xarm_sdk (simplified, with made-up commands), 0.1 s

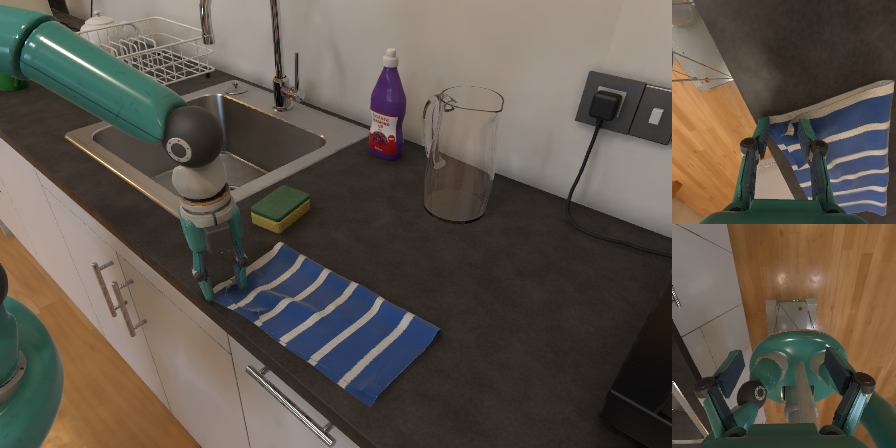R 366 64 1153, 0 0 -100, 0 -100 0, 96. L 295 464 957, 1 1 -100, 34 94 2, 37. Camera 780 192 1444, -56 59 -58, 73 69 -1
right.set_servo_cartesian([365.6, 63.9, 1153.2, -180.0, 0.0, 0.0])
right.set_gripper_position(850)
left.set_servo_cartesian([295.0, 464.0, 956.7, 179.0, 0.3, 160.1])
left.set_gripper_position(327)

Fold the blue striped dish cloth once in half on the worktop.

right.set_servo_cartesian([365.6, 64.1, 1153.2, -180.0, 0.0, 0.0])
left.set_servo_cartesian([295.5, 465.1, 967.6, 180.1, -0.1, 160.1])
